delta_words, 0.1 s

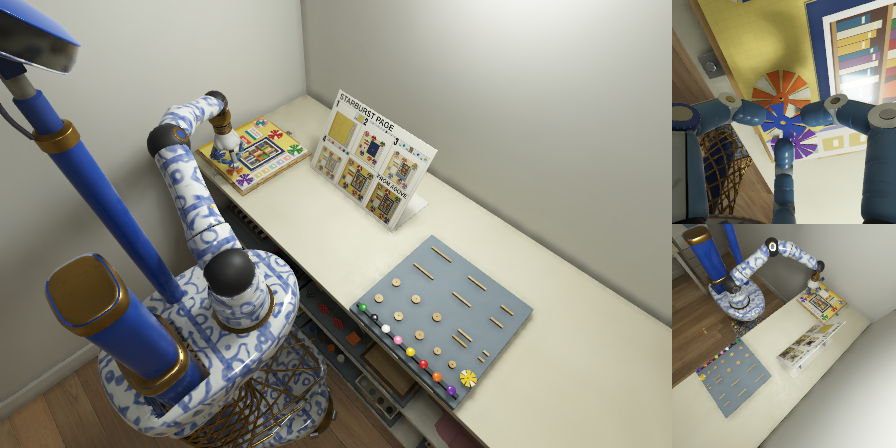R -372 930 1006, 1 100 -1, 100 -1 -3, 32, tips 0 -25 132, 21 12 132, -20 12 133. Base. Camera 983, 0 79 62, 100 0 0

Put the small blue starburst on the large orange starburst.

R up 1 away 2 tipaway 1 tipleft 1 close 3t500500500i499500499m501499499 B500500500
